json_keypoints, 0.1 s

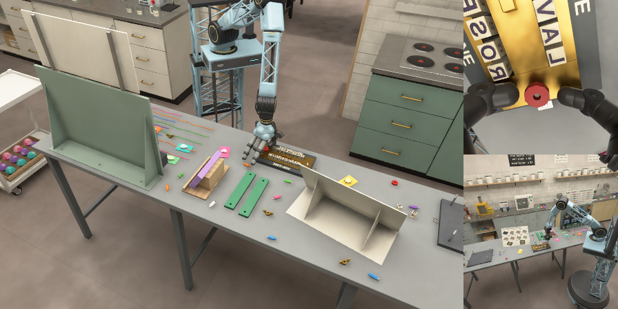R 685 24 31, 4 2 -100, 45 -89 0, 41, tips 0 -36 158, 30 124 157, 0 28 160, -30 122 158. Base. Camera 1905 -543 1192, -71 23 -66, 31 95 -1
{"arm": {"points": [680.6, 21.7, 150.4, 671.6, 51.4, 30.6, 698.8, -2.9, 30.5], "thumb": [0.0, -35.6, 157.9], "index": [30.3, 124.2, 157.0], "middle": [0.0, 28.4, 159.9], "ring": [-30.3, 122.2, 158.4]}, "base": [0.0, 0.0, 0.000]}

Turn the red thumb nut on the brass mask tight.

{"arm": {"points": [680.5, 21.7, 150.4, 671.5, 51.4, 30.6, 698.7, -3.0, 30.5], "thumb": [0.0, -33.3, 157.9], "index": [30.3, 123.9, 157.8], "middle": [0.0, 30.4, 159.9], "ring": [-30.3, 123.7, 157.4]}, "base": [0.0, -0.1, 0.000]}
